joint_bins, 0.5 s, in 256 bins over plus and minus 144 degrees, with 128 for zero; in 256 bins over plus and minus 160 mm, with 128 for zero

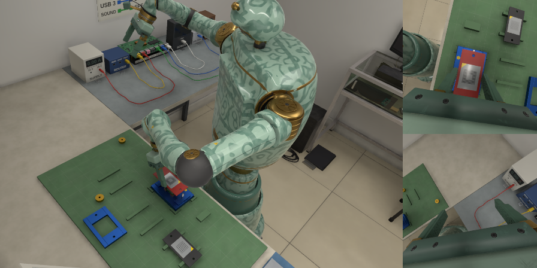R joints 55 72 -20 127 119 -117 -107, 448 -346 298, 49 9 -87, 18 -98 -1, 110. L joints 93 28 -108 111 130 -119 67, 360 172 76, -22 38 -90, 85 53 1, 55. Torso joints 324. Base. Camera 537 840 935, -27 -69 -68, -96 24 13

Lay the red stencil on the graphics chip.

128 128 128 128 128 128 128 255 128 129 127 129 128 128 129 104 128 128 128 128
